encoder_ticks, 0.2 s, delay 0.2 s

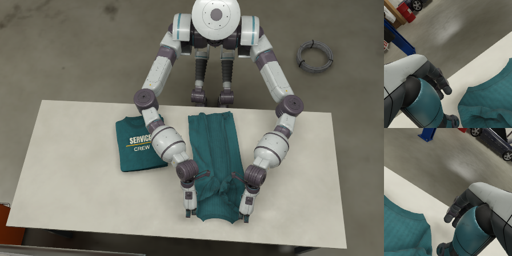R joints 127 20 -84 59 64 -66 42, 1041 -67 904, -1 1 -100, 100 2 -1, 45, tips 21 26 153, 30 90 154, 6 91 155. L joints 121 28 -74 60 63 -67 27, 1044 195 899, -1 1 -100, -100 9 1, 45, tips 21 -26 153, 30 -91 154, 6 -91 155. Torso joints 277. Base. Camera 1398 15 2638, -41 -6 -91, -8 100 -3
3488,2274,1090,2717,2777,1292,2524,45,21,26,153,30,90,154,6,91,155,3428,2372,1208,2730,2763,1288,2352,45,21,-26,153,30,-91,154,6,-91,155,277,0,0,2048

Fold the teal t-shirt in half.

3485,2267,1089,2706,2768,1299,2526,45,22,25,153,30,90,154,6,90,155,3427,2372,1207,2730,2756,1291,2360,45,21,-25,153,30,-91,154,6,-91,155,277,0,0,2048
